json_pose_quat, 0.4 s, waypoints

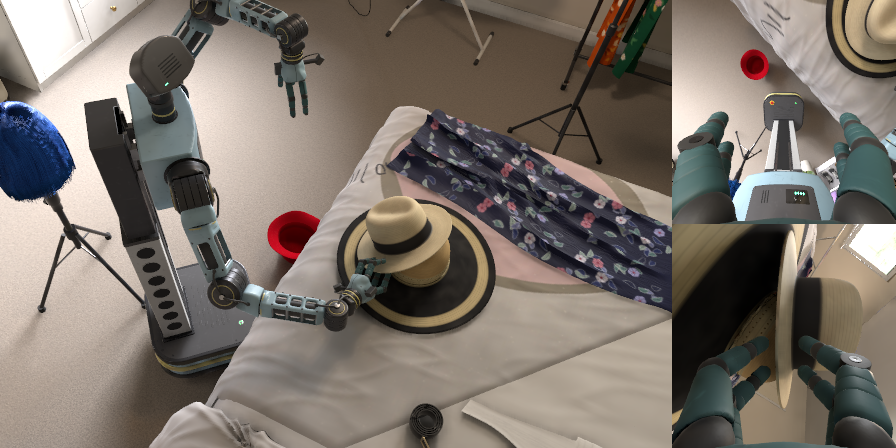R 545 -439 943, 82 56 -14, -22 52 82, 30, tips 19 -23 131, 19 23 131, -19 23 131, -19 -23 131. L 412 -1 1263, 0 0 -100, 0 -100 0, 112, tips 19 66 131, 19 -66 131, -19 -66 131, -19 66 131. Camera 71 -1253 2389, 22 56 -80, 95 -32 4
{"right": {"position": [0.545, -0.439, 0.943], "rotation": [0.460, 0.144, 0.742, 0.466], "gripper": 0.030, "thumb": [0.019, -0.023, 0.131], "index": [0.019, 0.023, 0.131], "middle": [-0.019, 0.023, 0.131], "ring": [-0.019, -0.023, 0.131]}, "left": {"position": [0.412, -0.001, 1.263], "rotation": [0.001, -1.000, 0.000, 0.001], "gripper": 0.112, "thumb": [0.019, 0.066, 0.131], "index": [0.019, -0.066, 0.131], "middle": [-0.019, -0.066, 0.131], "ring": [-0.019, 0.066, 0.131]}}

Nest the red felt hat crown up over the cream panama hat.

{"right": {"position": [0.548, -0.437, 0.942], "rotation": [0.460, 0.145, 0.742, 0.466]}, "left": {"position": [0.412, -0.001, 1.264]}}
